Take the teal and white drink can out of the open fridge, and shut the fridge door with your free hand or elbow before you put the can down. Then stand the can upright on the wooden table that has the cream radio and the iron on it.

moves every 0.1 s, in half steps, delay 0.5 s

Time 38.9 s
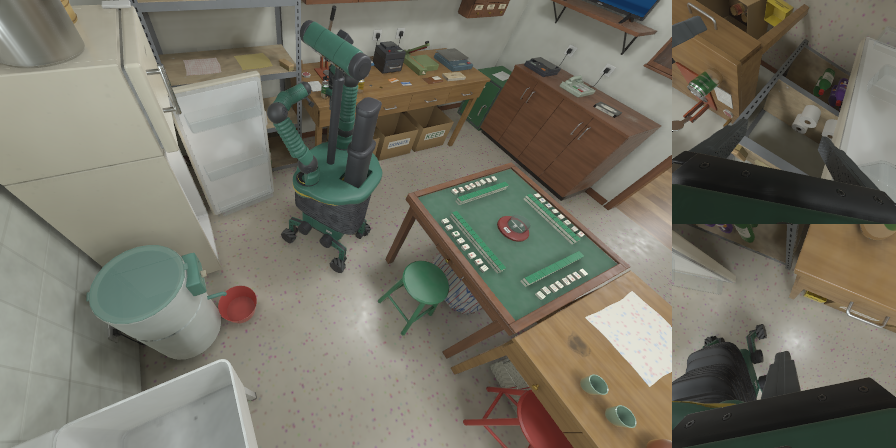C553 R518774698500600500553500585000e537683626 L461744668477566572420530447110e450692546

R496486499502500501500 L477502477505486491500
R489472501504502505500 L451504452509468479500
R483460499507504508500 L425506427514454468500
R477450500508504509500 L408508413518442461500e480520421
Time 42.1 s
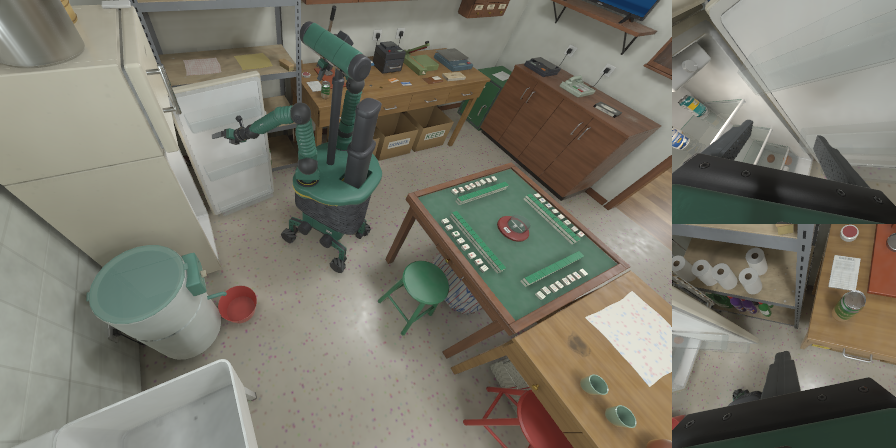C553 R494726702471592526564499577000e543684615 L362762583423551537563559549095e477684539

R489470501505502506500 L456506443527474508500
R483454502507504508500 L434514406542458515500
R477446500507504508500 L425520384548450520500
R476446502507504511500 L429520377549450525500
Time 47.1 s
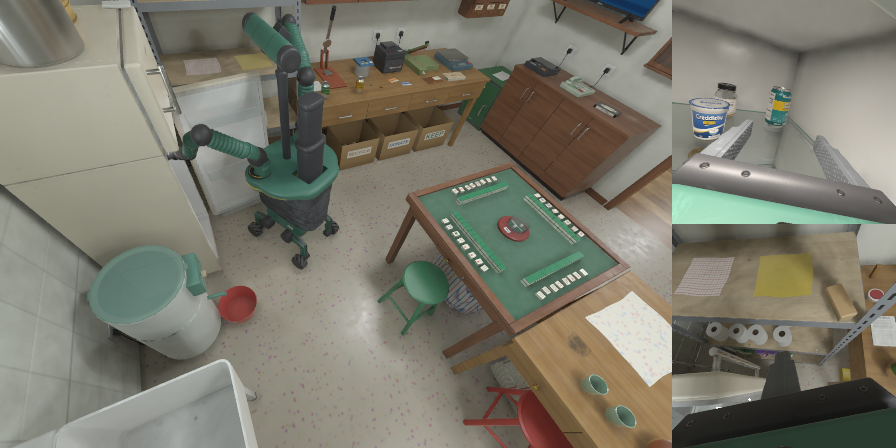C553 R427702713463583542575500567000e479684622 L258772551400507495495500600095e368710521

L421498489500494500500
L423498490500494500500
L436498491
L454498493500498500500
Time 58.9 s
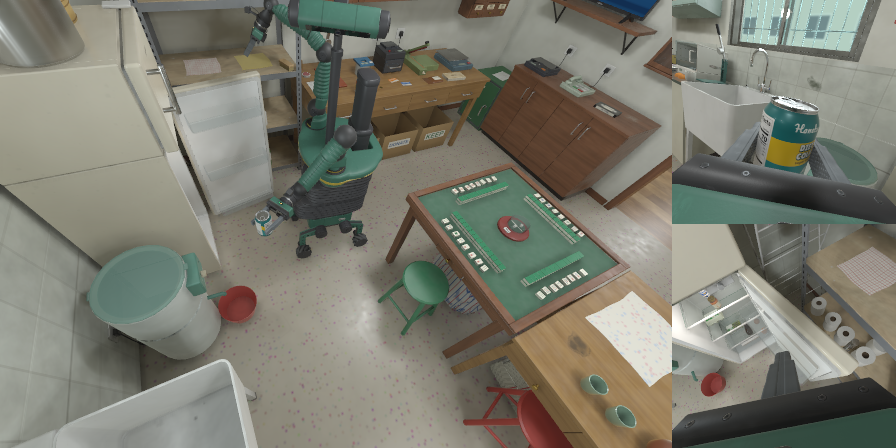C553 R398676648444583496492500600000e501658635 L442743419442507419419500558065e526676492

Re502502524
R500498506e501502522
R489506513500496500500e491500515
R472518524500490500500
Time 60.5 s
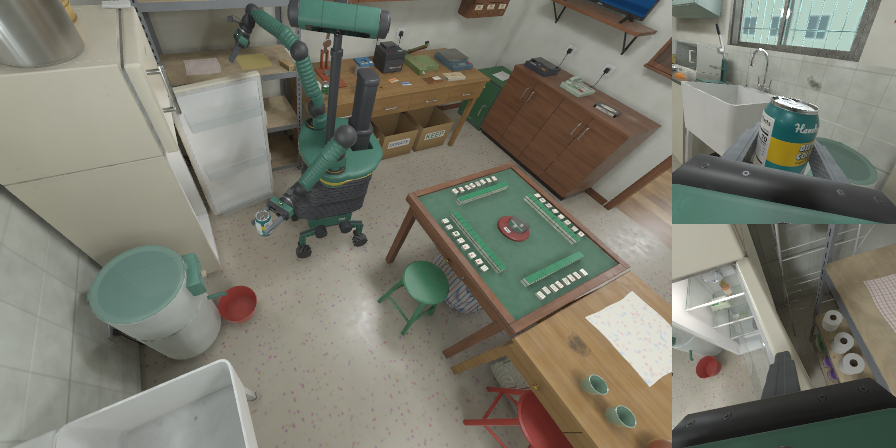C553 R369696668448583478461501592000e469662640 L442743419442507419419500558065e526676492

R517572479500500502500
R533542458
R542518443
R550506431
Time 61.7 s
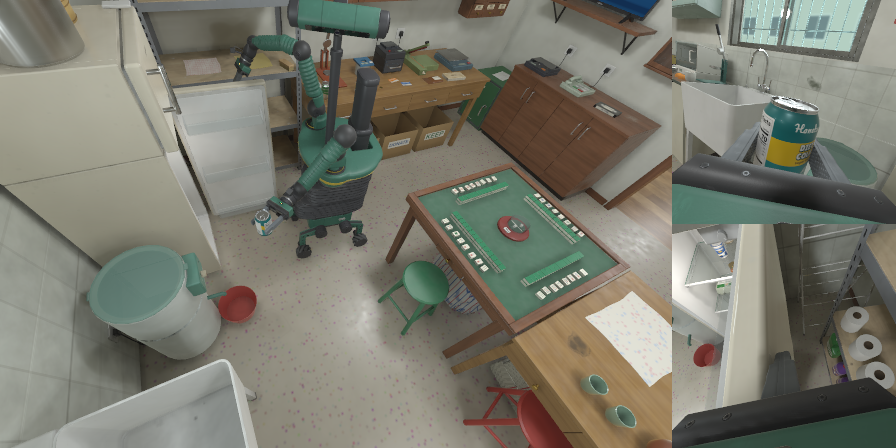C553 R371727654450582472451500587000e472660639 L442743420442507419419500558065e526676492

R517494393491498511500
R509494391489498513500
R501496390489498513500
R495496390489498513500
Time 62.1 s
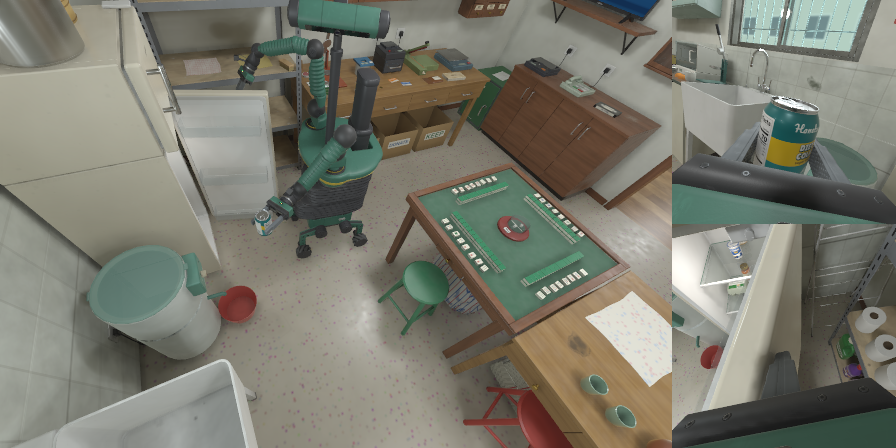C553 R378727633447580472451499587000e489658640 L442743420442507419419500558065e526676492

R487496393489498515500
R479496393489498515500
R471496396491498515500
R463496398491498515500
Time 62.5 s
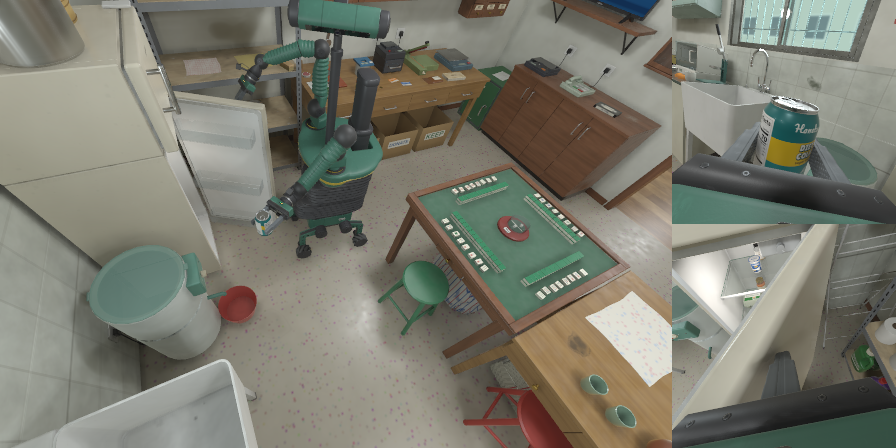C553 R380727609440573467451499587000e496658642 L442743420442507419419500558065e526676492

R460496404491498513500
R456496413491500513500
R455494423491500513500
R455494431493500513500
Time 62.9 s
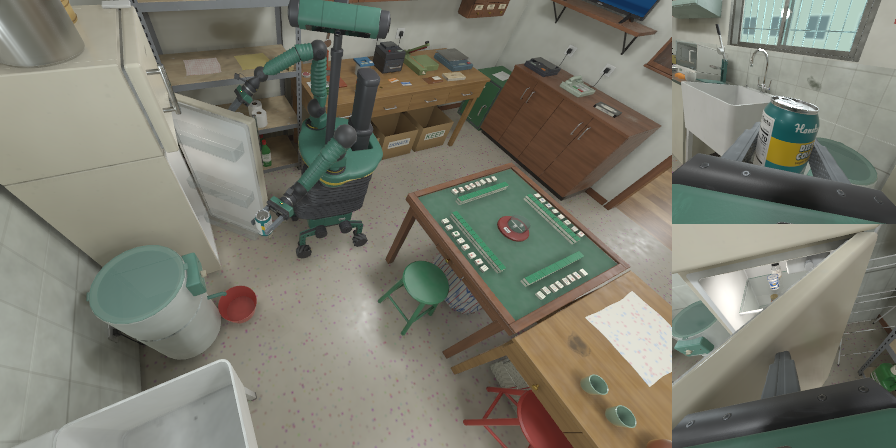C553 R376727586433564463451500587000e492658638 L442743419442507419419500558065e526676492

R452494437493500511500
R450494441493500511500
R444496446493500511500
R442496448493500511500
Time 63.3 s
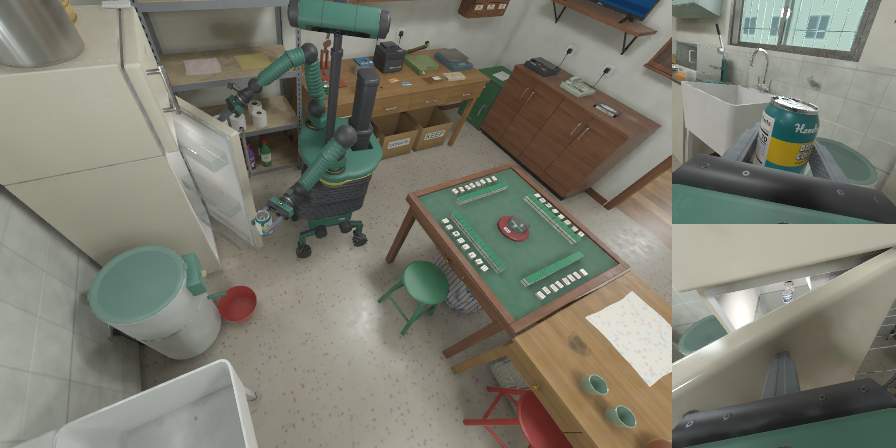C553 R367727566427555459451500587000e481659630 L442743419442507419419500558065e526676492

R443496454495500508500
R447496461497500508500
R452496469
R456496475498502504500
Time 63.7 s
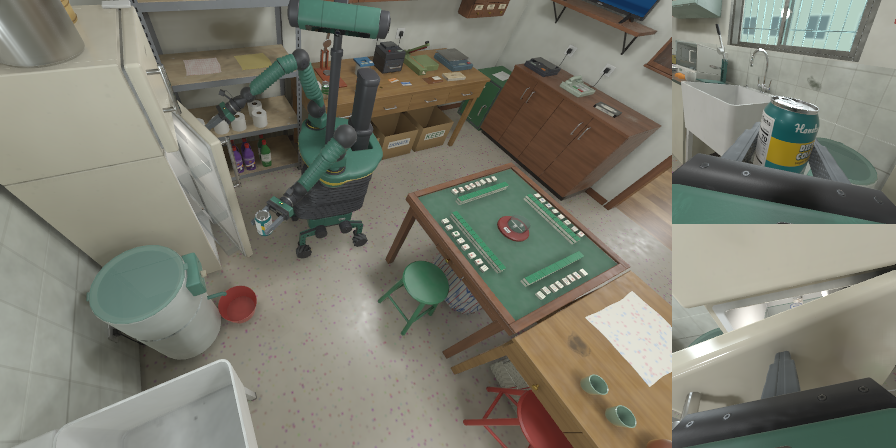C553 R356727552424548456450500587000e472662620 L442743419442507419419500558065e526676492

R459496479
R463496480498500502500
R467496484
R475498490
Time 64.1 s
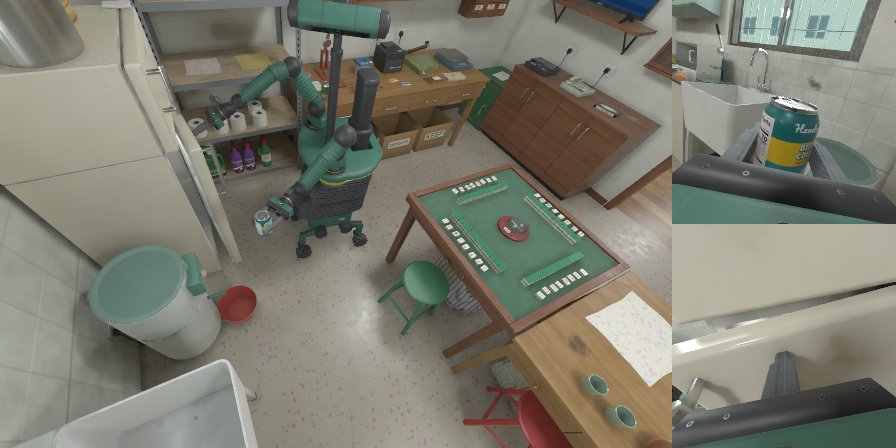C553 R345727542421542455450500587000e462669612 L442743419442507419419500558065e526676492

R488496497
hold
R513494509
R535492520
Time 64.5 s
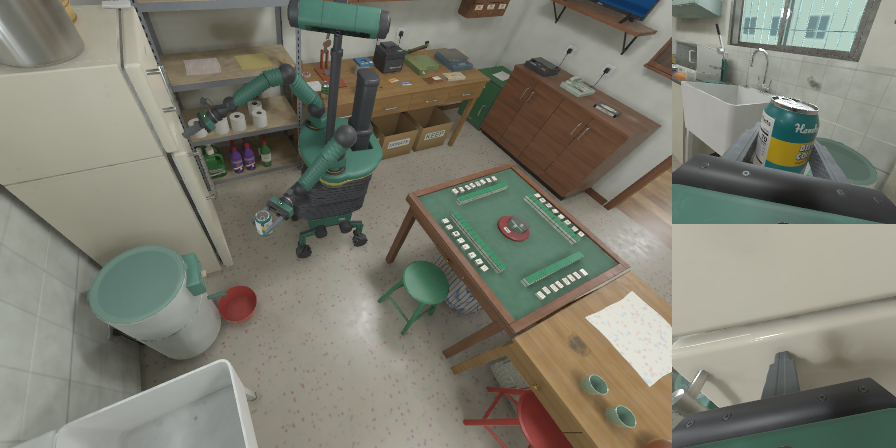C553 R336726536421541455450500587000e455675606 L442743419442507419419500558065e526676492

R560492534500500498500
R577490549
R577494567504502494500
R566498584507504487500
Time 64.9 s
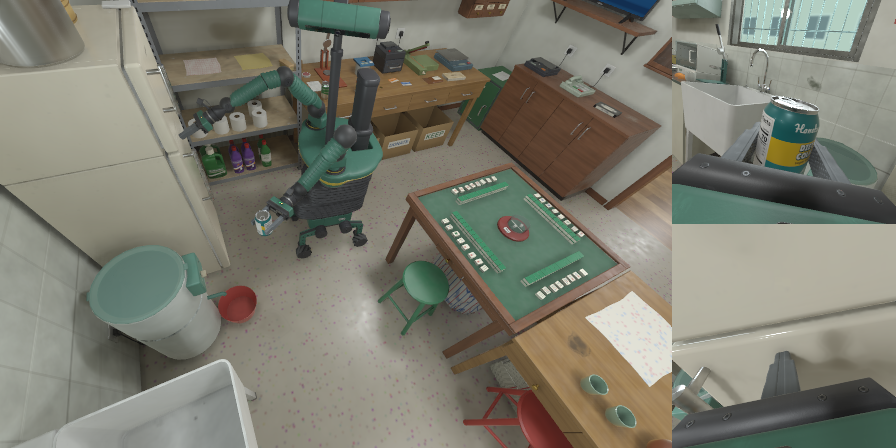C553 R334726535421541455451500587000e453677604 L442743419442507419419500558065e526676492

R554502593509506483500
R547504599509506481500
R545504601509506479500
R545504601511506479500
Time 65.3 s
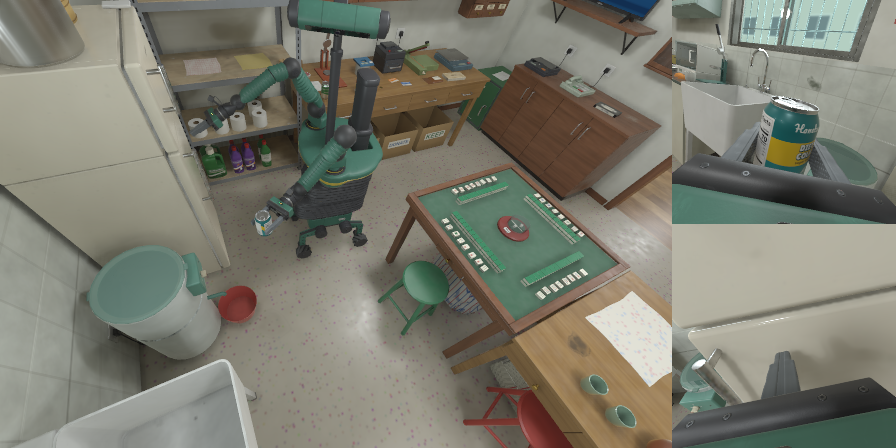C553 R347725543421541455451500587000e461669611 L442743419442507419419500558065e526676492

R545504601511506481500
R545504601509506481500
R545502601509506479500
R545502603511506479500
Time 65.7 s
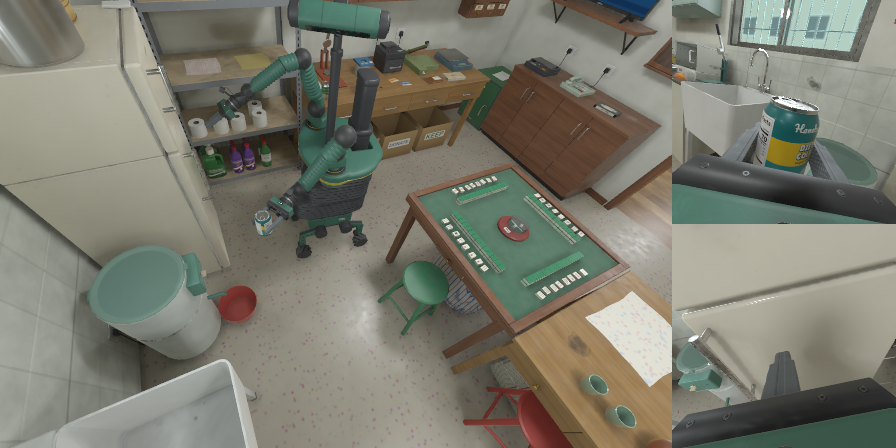C553 R359726562424552461454501589000e474662621 L442743419442507419419500558065e526676492

R545502601511506479500
R545504601511508481500
R540502588509506483500
R533502570507504486500e518502529
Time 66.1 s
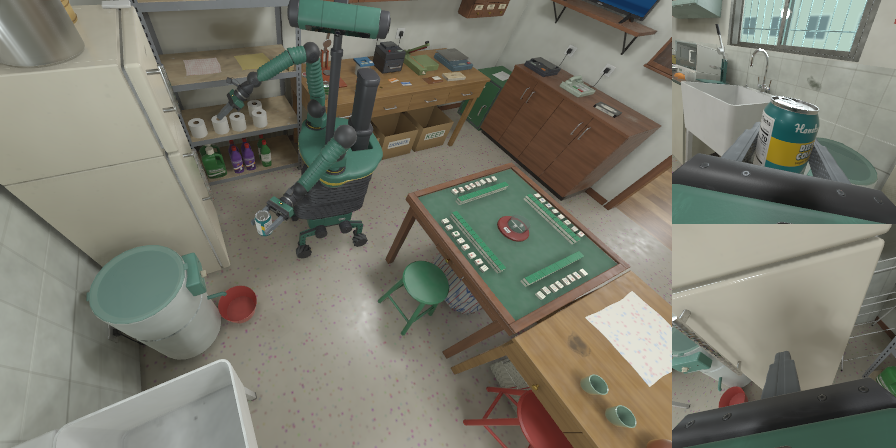C553 R369727582431564467458501591000e484658632 L442743419442507419419500558065e526676492

R521500545505504490500
hold
R503498508
R502498504500500500500
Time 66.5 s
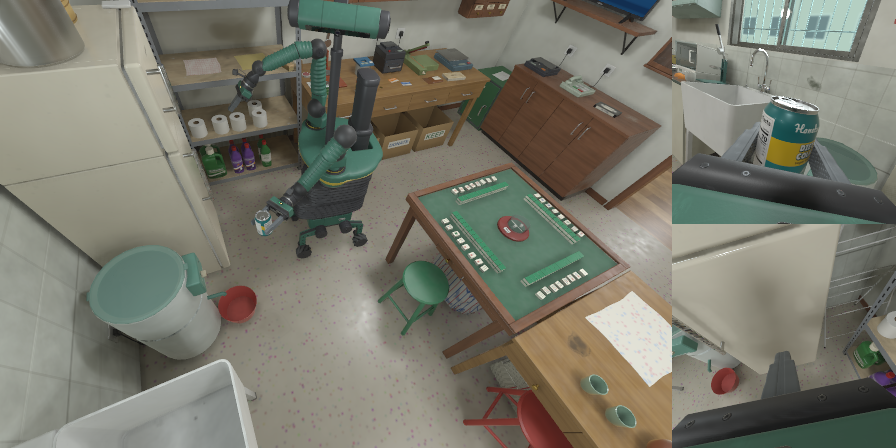C553 R378728603439575475462500593000e492658642 L442743419442507419419500558065e526676492

hold
hold
B501501503
B503503509
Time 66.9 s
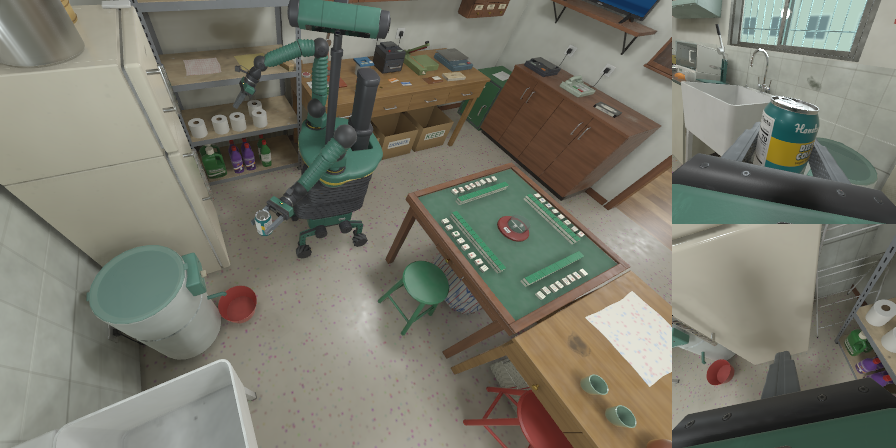C553 R382728610443579478464500593000e495658646 L442743419442507419419500558065e526676492

B505505517
B508508525
B510511533
B512513540
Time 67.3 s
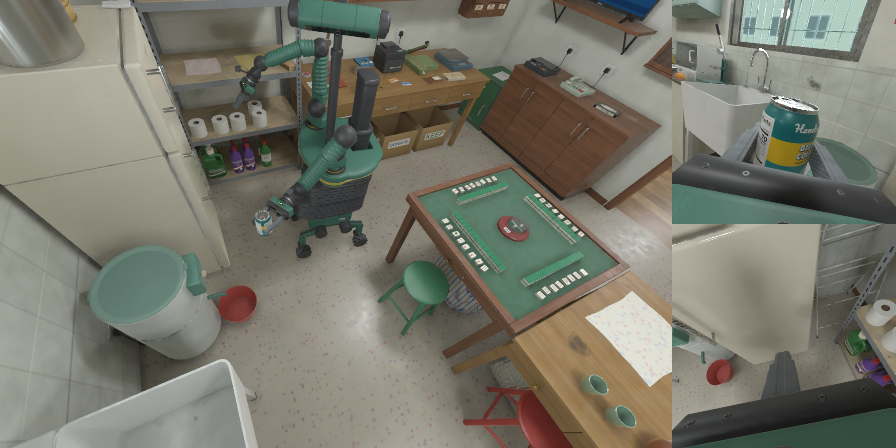C553 R382728610442579478464500593000e495658646 L442743419442507419419500558065e526676492

B515516547
B517518553
B518520559
B519521564
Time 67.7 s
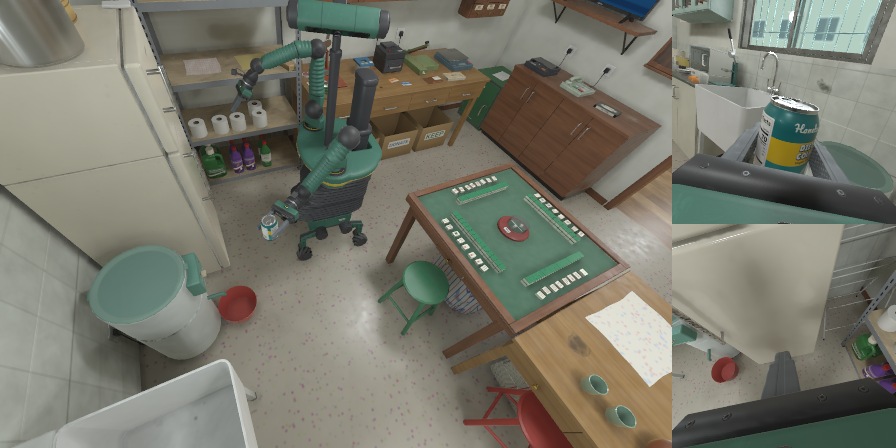C553 R380728600444579475459500591000e491658642 L449743413446507416416500554065e529676490

B521523569
B522525573
B523526576
B523527578
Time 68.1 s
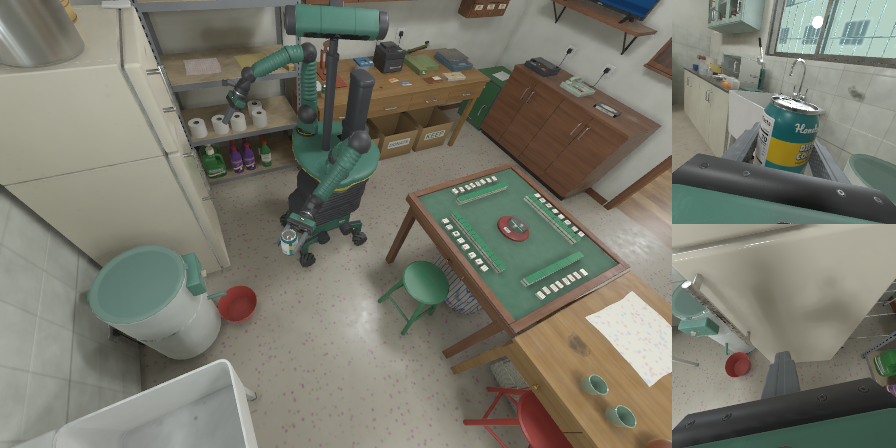C553 R376728567449579466445500583000e480658629 L476743394461507408408500539065e540676483

B524527580
B524528581
B524528581
B524527580
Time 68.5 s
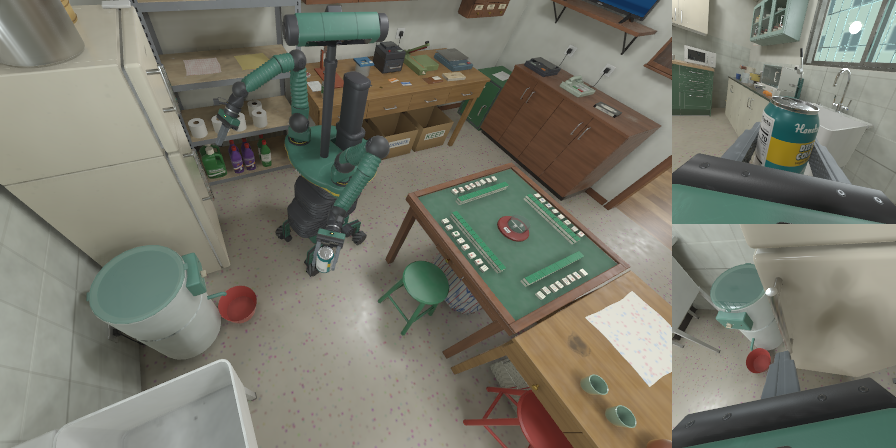C553 R380728523457579456428500569000e469658606 L515743376482507402402500519065e558676477

B523526578
B522526576
B522525572
B521523568
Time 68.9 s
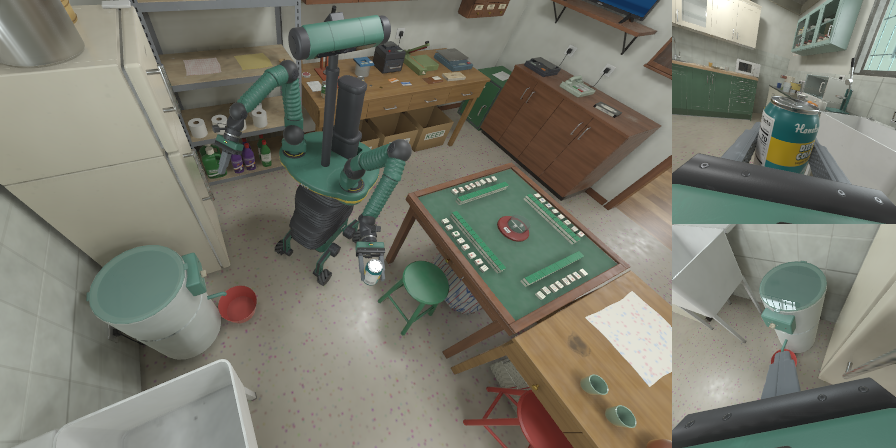C553 R396728475470579446413500549000e461658578 L563743365506507400400500494065e580676475

B519521564
B518519559
B516517552
B514516546
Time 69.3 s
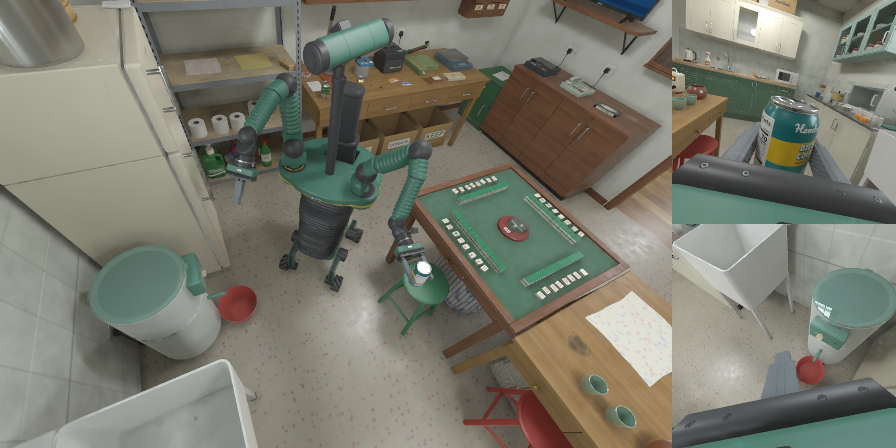C553 R423728434483579441404500527000e461658549 L611743368530507405405500470065e601676478

B512513539
B510510531
B507508524
B505506516
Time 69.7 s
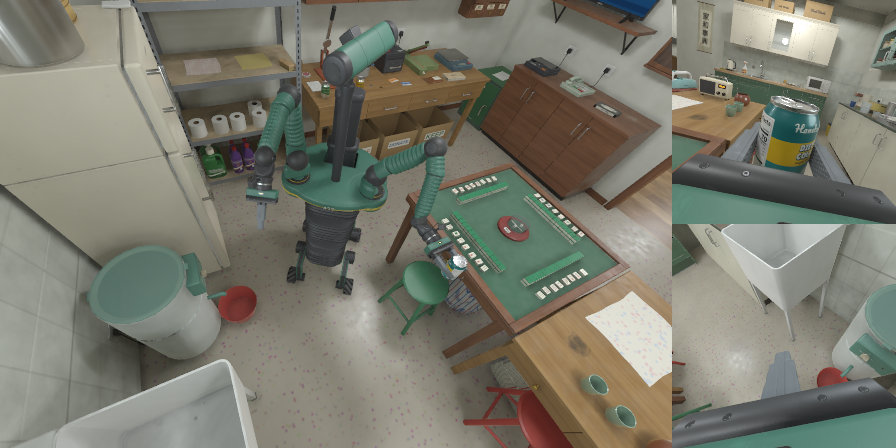C553 R451728406495579439400500508000e466658526 L648743377548507412412500452065e617676484

B503502508
B502500503
B504498502
B509497504
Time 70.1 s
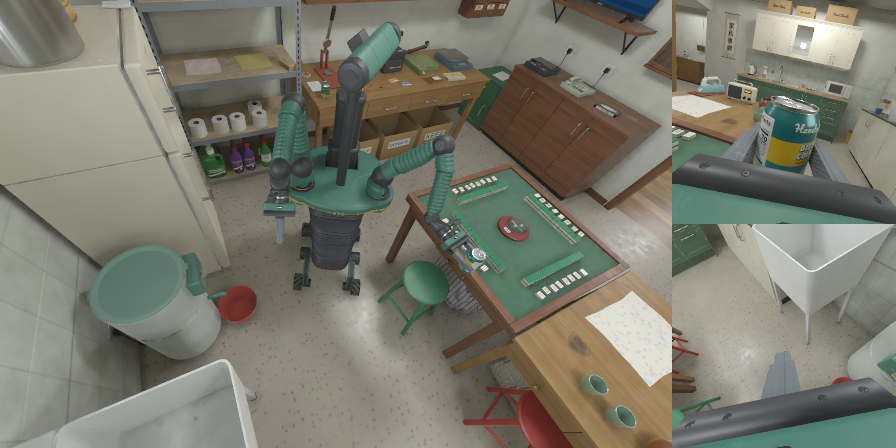C553 R469728393502579439400500497000e471658512 L669743386557507418418500443065e627676489

B513495508
B518494511
B522493513
B526491515
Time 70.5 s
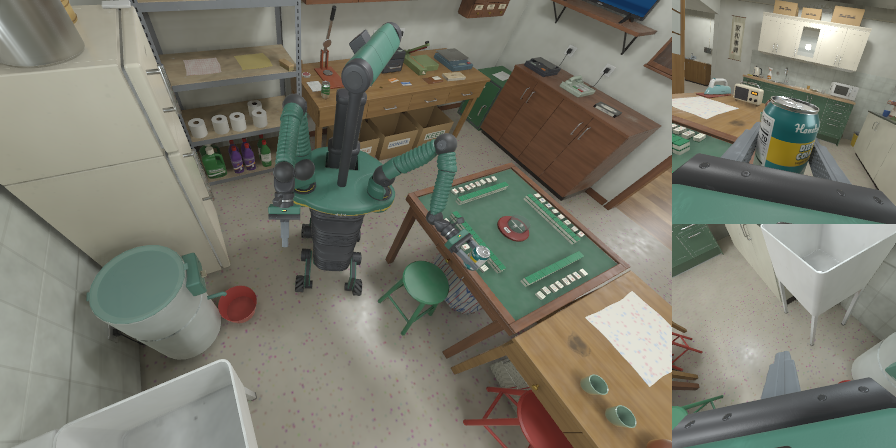C553 R473728390503579438400500494000e473658509 L673743389559507420420500441065e629676491

B531490517
B535489520
B538487523
B542486525
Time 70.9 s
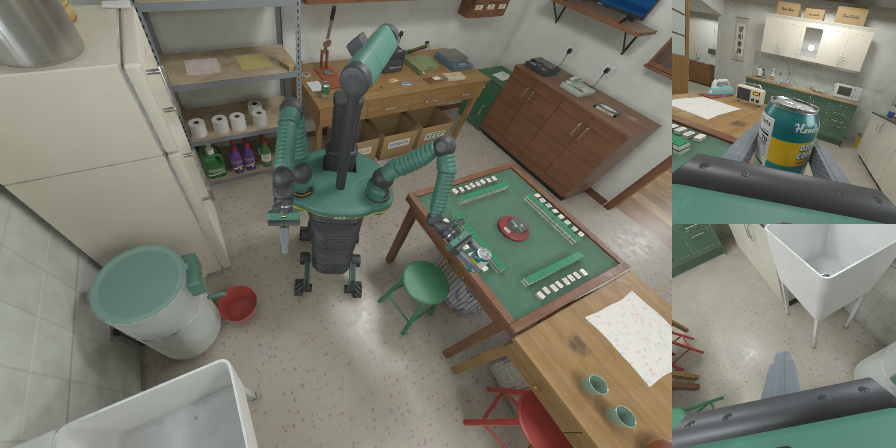C553 R474728382505579438400500492000e471658502 L674743386561507421421500438065e628676487

B546485526
B549484528
B552484531
B556483532
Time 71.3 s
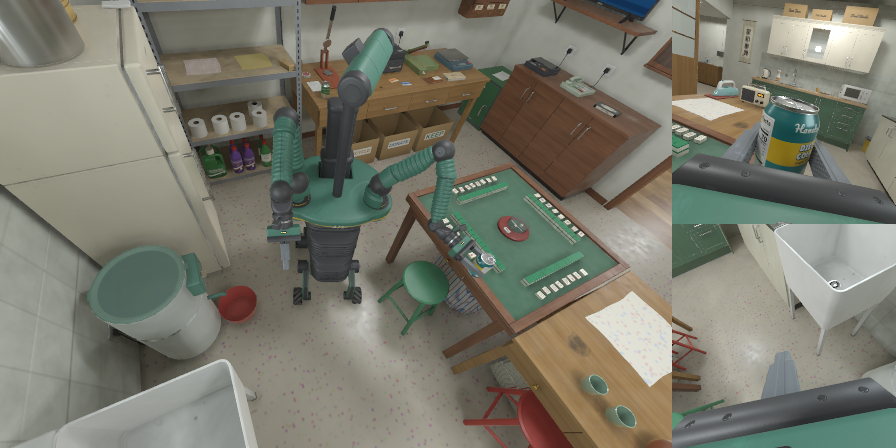C553 R477728364509579439401500486000e468658485 L676743380566507425425500434065e625676479

B558482534
B560481535
B562480536
B564480538
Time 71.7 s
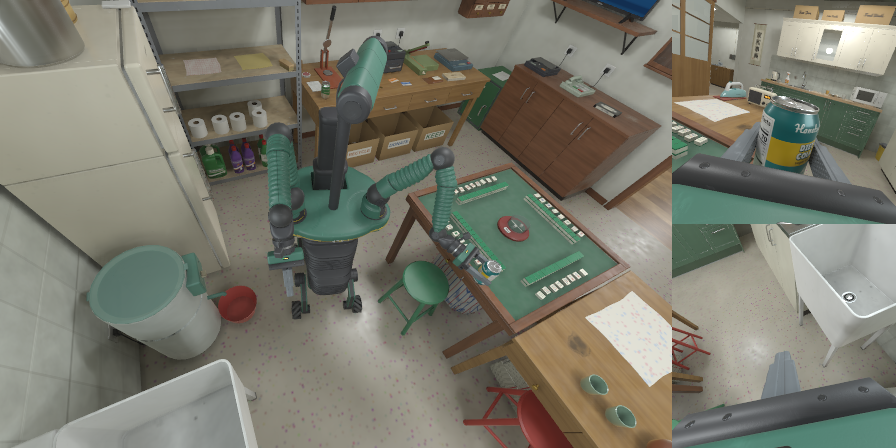C553 R482728343513579440402500479000e464658460 L679743373571507430430500429065e621676467

B566480539
B568479539
B569479539
B569479540
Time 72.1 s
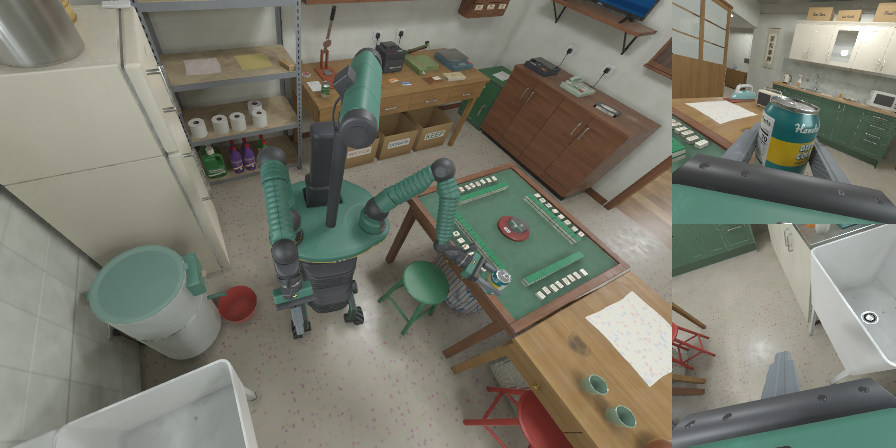C553 R493728313519579441405500468000e462658427 L686743364578507438438500422065e617676451

B570478541
B570478541
B570479540
B569479540
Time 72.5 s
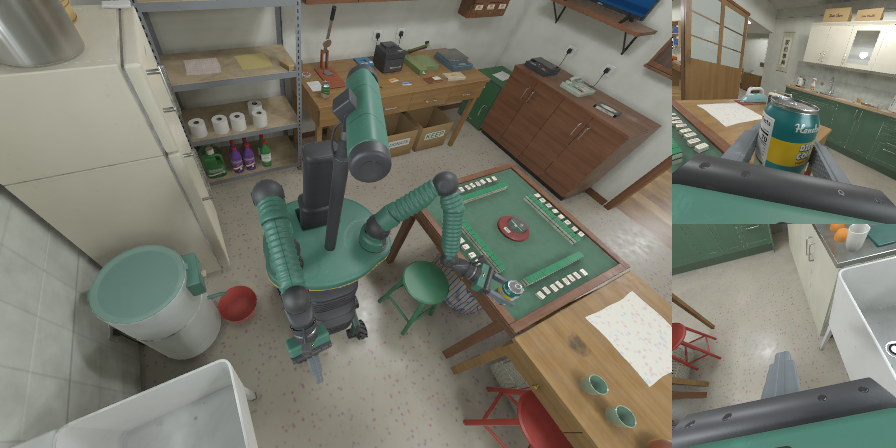C553 R511728276527579445410500456000e464658390 L695743353586507449449500414065e616676432

B569479540
B568479540
B566479539
B565480538
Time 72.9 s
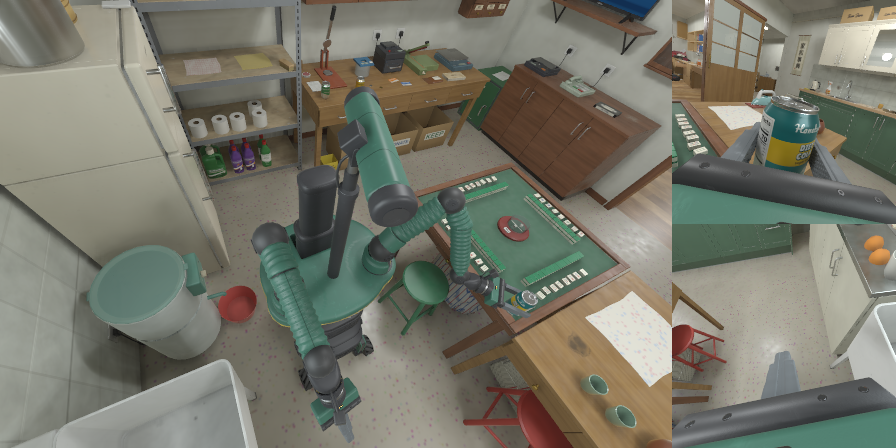C553 R531728244534579449417500445000e471658352 L705743343592507460460500408065e616676413

B563481537
B561481535
B559481534
B556482533
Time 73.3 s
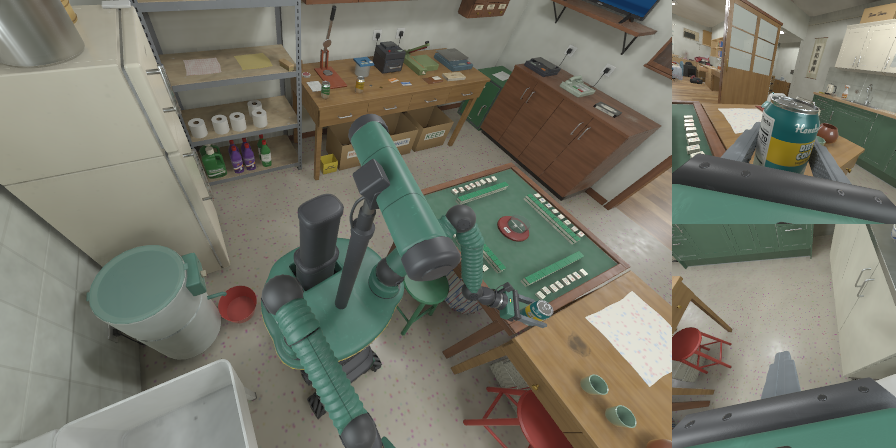C553 R556728216540579453424500435000e483658315 L716743336596507472472500404065e619676393

B553483531
B550484529
B547485527
B543487525
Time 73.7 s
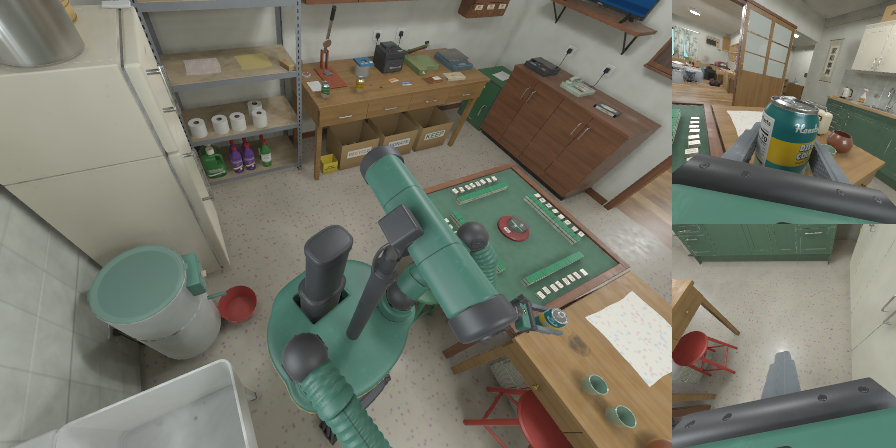C553 R581728193545579458432500427000e497658282 L727743330598507483483500401065e624676376

B540488523
B536488521
B532489519
B528491517
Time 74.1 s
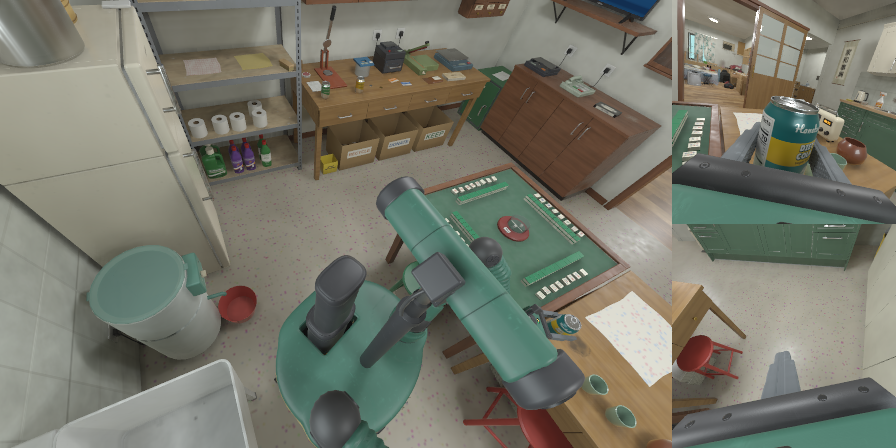C553 R604728175549579463439500421000e513658256 L736743326599507492492500400065e630676362

B524492514
B519493511
B515495509
B511497506
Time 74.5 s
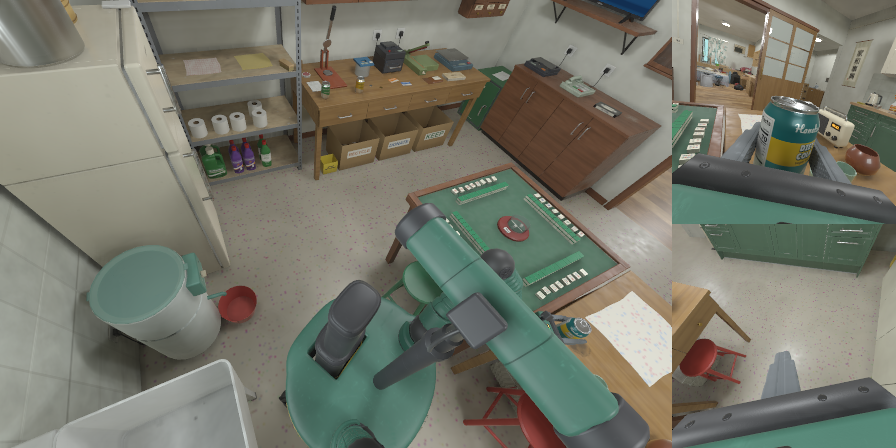C553 R623728165551579466445500417000e526658238 L743743324600507499499500400065e635676351

B506498503
hold
hold
hold
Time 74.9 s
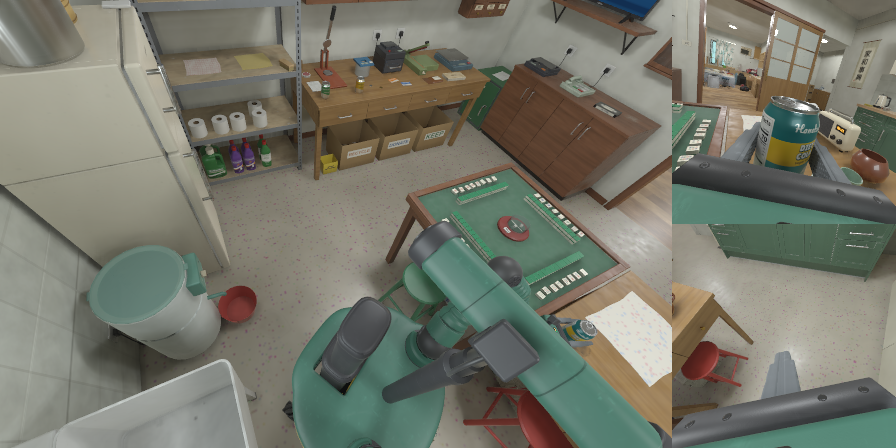C553 R634728159553579468448500414000e535658227 L748743322600507504504500400065e638676345

hold
hold
hold
hold
